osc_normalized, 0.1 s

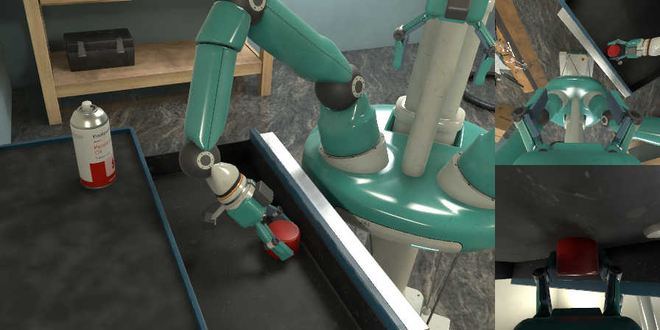R 400 -182 875, -21 68 -70, -96 -29 0, 63. L 372 0 1244, 0 0 -100, 0 -100 0, 96. Camera 1073 9 1521, -76 -32 -57, -41 91 4

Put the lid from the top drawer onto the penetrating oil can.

[0.001, 0.000, 0.016, 0.000, 0.000, 0.000, -0.29, 0.000, 0.000, 0.000, 0.000, 0.000, 0.000, -1.00]
